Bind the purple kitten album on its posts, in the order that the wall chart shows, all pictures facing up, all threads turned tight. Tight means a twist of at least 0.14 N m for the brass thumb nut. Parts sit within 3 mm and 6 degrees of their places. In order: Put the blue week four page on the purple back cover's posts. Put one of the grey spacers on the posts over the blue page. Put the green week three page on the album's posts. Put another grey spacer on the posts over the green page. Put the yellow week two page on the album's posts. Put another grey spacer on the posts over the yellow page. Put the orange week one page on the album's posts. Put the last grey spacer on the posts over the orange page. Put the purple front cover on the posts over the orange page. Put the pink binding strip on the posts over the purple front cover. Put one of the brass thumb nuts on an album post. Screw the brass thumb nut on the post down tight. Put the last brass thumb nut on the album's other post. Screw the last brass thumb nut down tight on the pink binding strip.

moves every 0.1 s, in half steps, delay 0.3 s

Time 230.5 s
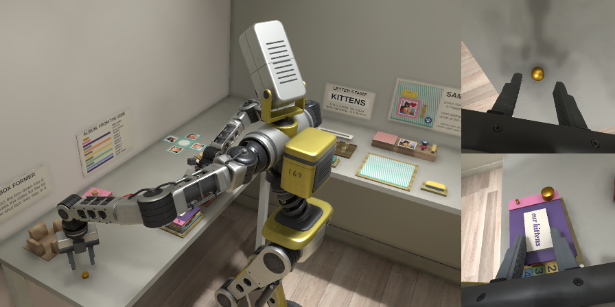C530 R464737561459557429414500550034e525685657 L393739487500600500591500541044e457663462

L500526500
L500512500
hold
hold
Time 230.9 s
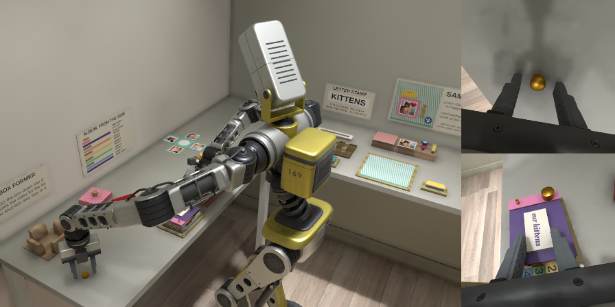C530 R464737561459557429414500550034e525685657 L393748486500600500591500541044e455664464

hold
L500500500500500500475
hold
hold
hold
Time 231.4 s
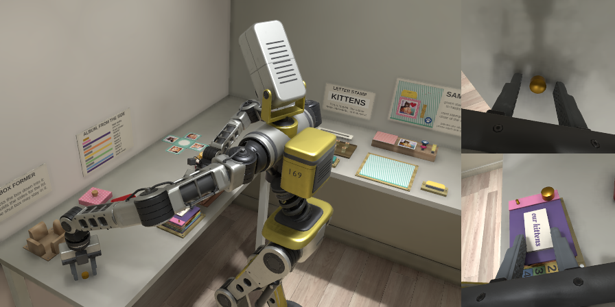C530 R464737561459557429414500550034e525685657 L393749487500600500591500541044e455664464

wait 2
L500488500
L500470500
L502438501500498500500
L507414504498496499500
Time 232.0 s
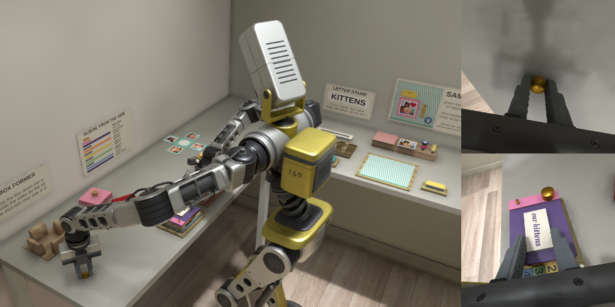C530 R464737561459557429414500550034e525685657 L393749486500600500591500541020e455664464

L525416524500488500500
L544438542500478500500
L560466558500468500500
L571488567499462497500
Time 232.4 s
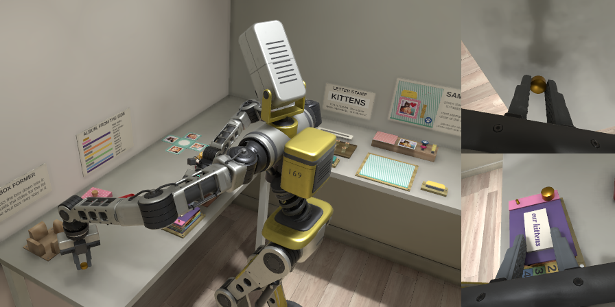C530 R464737561459557429414500550034e525685657 L394737487500600500591500542020e458663461

L576500570499462497500
L576502570501462498500
L576502570501460498500
L574500572500460500500
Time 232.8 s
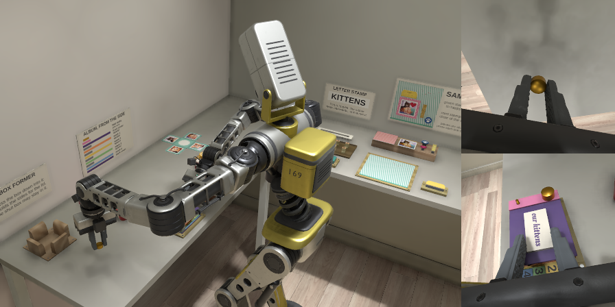C530 R464737561459557429414500550034e525685657 L406728499500600499579501561020e463664456

L576500573500460500500
L577502572501460498500
L576502570501460498500
L573502571501460498500
